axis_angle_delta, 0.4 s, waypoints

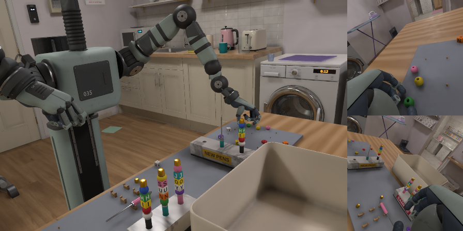R 470 -274 221, -14 32 -94, 91 42 0, 14, tips 14 21 90, 14 57 92, 5 37 62, -8 34 55. L 542 386 15, 29 -30 -91, -71 -70 1, 15, tips 14 -20 90, 14 -59 92, 5 -37 63, -8 -34 56. Base. Camera 1002 -510 410, -66 68 -32, 74 67 -8

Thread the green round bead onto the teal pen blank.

right position: -0.1 0.0 0.0; gripper: 1.4; thumb: 0.0 0.1 0.0; index: 0.0 -0.1 -0.1; middle: 0.0 0.0 0.1; ring: 0.0 0.0 0.0
left position: 0.1 0.0 -0.8; rotation: 0.73 -0.67 -0.14 0.2; gripper: 1.5; thumb: 0.0 0.0 0.0; index: 0.0 0.1 0.0; middle: 0.0 0.0 0.0; ring: 0.0 0.0 0.0
base: 0.0 0.0 0.0
